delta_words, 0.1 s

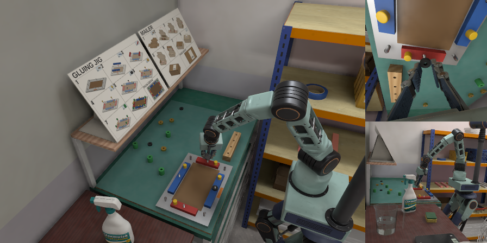R 99 918 906, -2 93 37, -100 -1 -3, 25. Base. Camera 1010, -2 62 79, 100 3 0

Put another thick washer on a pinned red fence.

R down 4 close 25 B500500500
